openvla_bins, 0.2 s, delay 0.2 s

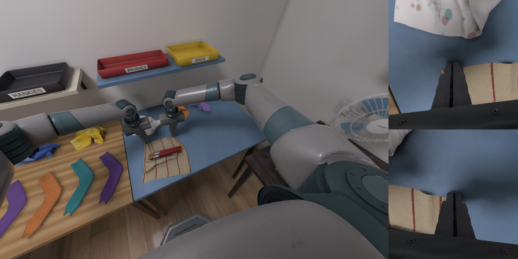R -130 32 807, -8 67 73, 93 -22 30, 2. L -280 71 772, 8 62 78, 92 -36 18, 2. Base. Head -23 49. Camera 649, 0 -65 -76

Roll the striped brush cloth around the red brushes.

124 125 130 128 126 128 0 125 126 129 129 128 126 0 128 128 128 128 128
